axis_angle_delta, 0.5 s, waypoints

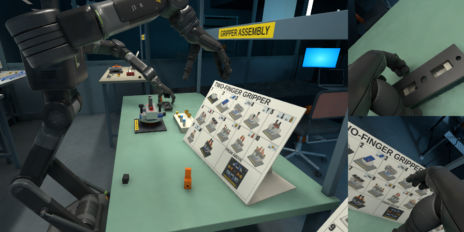R 511 -419 329, 0 0 -100, 100 0 0, 96, tips 15 -12 123, 21 106 124, 4 106 125, -13 107 122, -28 104 102. L 511 304 27, -1 1 -100, -100 0 1, 69, tips 15 -5 124, 23 -88 125, 6 -89 125, -10 -40 66, -21 -39 59. Base. Camera 296 -995 429, 19 92 -35, 98 -20 0

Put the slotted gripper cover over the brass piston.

right position: 0.0 0.0 0.0; rotation: 0.44 -0.86 -0.26 0.1; thumb: 0.0 0.0 0.0
left position: 0.0 0.0 0.0; gripper: 5.4; thumb: 0.0 -0.9 0.0; index: 0.0 0.8 0.0; middle: 0.0 0.8 0.0; ring: 0.0 0.0 0.0; little: 0.0 0.0 0.0
base: 0.0 0.0 0.0
